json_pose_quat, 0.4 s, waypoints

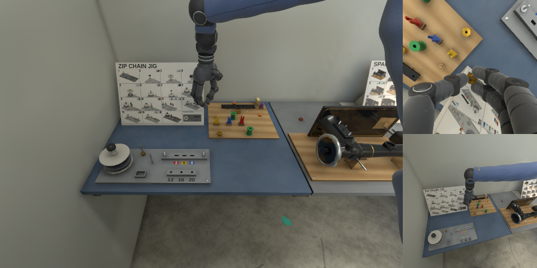R 824 -89 155, -1 0 -100, -55 84 1, 5, tips 0 -14 176, 15 13 178, -15 13 178. Base. Head -5 43. Camera 139 -11 595, 73 -6 -68, -9 -100 0
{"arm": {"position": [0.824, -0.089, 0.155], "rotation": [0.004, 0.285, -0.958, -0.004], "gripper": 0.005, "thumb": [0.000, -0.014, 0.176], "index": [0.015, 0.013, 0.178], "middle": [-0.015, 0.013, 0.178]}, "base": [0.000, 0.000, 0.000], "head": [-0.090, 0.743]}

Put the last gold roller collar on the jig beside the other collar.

{"arm": {"position": [0.722, 0.025, 0.142], "rotation": [0.014, 0.427, -0.904, -0.012], "gripper": 0.000, "thumb": [0.000, -0.010, 0.174], "index": [0.015, 0.009, 0.177], "middle": [-0.015, 0.009, 0.177]}, "head": [-0.090, 0.746]}
